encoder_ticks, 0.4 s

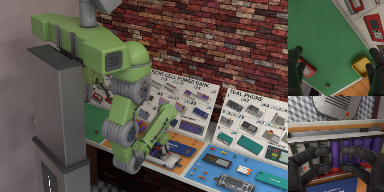R joints -18 -23 29 105 135 146 35, 336 -61 17, -7 20 -98, -32 92 21, 17, tips 18 -17 130, 18 16 130, -18 16 130, -18 -17 130. L joints 45 -31 83 60 121 147 -127, 338 456 111, 0 0 -100, 92 -39 0, 126, tips 18 74 147, 18 -74 147, -18 -74 147, -18 74 147. Torso joints 718. Base. Camera -628 -1095 1029, 58 68 -45, 77 -64 4
1849,1789,2381,3245,3579,3707,2442,17,18,-17,130,18,16,130,-18,16,130,-18,-17,130,2561,1698,2988,2732,3421,3720,600,126,18,74,147,18,-74,147,-18,-74,147,-18,74,147,718,0,0,2048

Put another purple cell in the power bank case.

1847,1788,2385,3245,3574,3713,2439,19,18,-17,130,18,18,131,-18,18,131,-18,-17,130,2561,1698,2988,2732,3421,3720,600,126,18,74,147,18,-74,147,-18,-74,147,-18,74,147,718,0,0,2048
